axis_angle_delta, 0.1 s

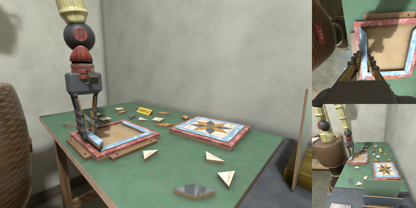R 349 -71 874, 0 0 -100, 100 6 0, 21. Camera 206 -588 1059, 62 76 -20, 78 -63 0

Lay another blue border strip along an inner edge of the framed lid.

position: 0.0 0.0 -0.3; rotation: -0.03 0.07 1.00 0.7; gripper: 1.7
